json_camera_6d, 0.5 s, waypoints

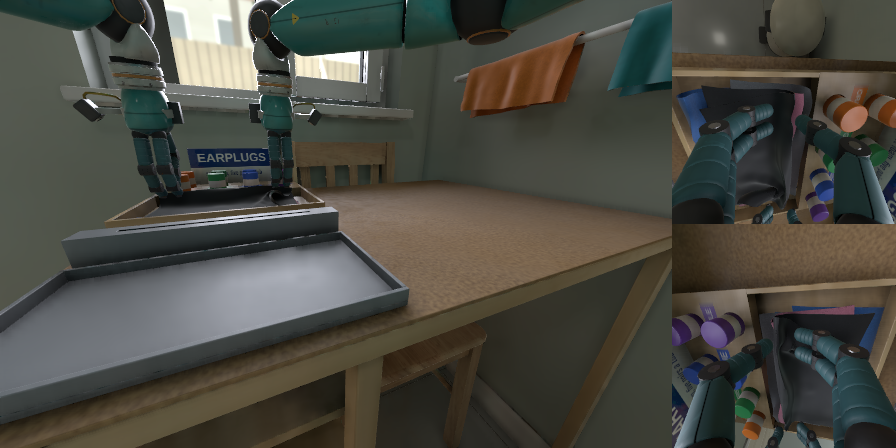R -117 -97 464, -8 87 49, 34 48 -81, 24, tips 0 -21 146, 12 20 146, -12 20 146. L -295 -71 402, -6 87 48, -34 -47 81, 24, tips 0 21 145, 12 -20 147, -12 -20 147. Base. Head -19 19. Camera 123, 0 -95 -32
{"right": {"position": [-0.117, -0.097, 0.464], "rotation": [0.937, -0.105, 0.333, 0.341, 0.480, -0.809], "gripper": 0.024, "thumb": [0.000, -0.021, 0.146], "index": [0.012, 0.020, 0.146], "middle": [-0.012, 0.020, 0.146]}, "left": {"position": [-0.295, -0.071, 0.402], "rotation": [-0.939, 0.114, -0.326, -0.340, -0.472, 0.814], "gripper": 0.024, "thumb": [0.000, 0.021, 0.145], "index": [0.012, -0.020, 0.147], "middle": [-0.012, -0.020, 0.147]}, "base": [0.000, 0.000, 0.000], "head": [-0.329, 0.331]}

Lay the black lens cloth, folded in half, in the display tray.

{"right": {"position": [-0.117, -0.116, 0.458], "rotation": [0.937, -0.105, 0.332, 0.341, 0.479, -0.809], "gripper": 0.024, "thumb": [0.000, -0.021, 0.146], "index": [0.012, 0.020, 0.147], "middle": [-0.012, 0.020, 0.146]}, "left": {"position": [-0.295, -0.088, 0.396], "rotation": [-0.939, 0.114, -0.326, -0.340, -0.471, 0.814], "gripper": 0.024, "thumb": [0.000, 0.021, 0.145], "index": [0.012, -0.020, 0.147], "middle": [-0.012, -0.020, 0.147]}, "base": [0.000, 0.000, 0.000], "head": [-0.327, 0.331]}
